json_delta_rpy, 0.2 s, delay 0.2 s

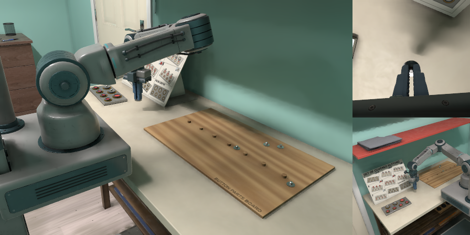R 412 311 62, 0 -1 -100, 45 -89 1, 6. Base. Camera -82 -683 484, 52 74 -43, 83 -56 2

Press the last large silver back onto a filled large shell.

{"arm": {"position": {"x": -7.2, "y": 47.8, "z": -0.2}, "rotation": {"roll": 0.1, "pitch": 0.0, "yaw": 3.2}, "grip": 0.00}}
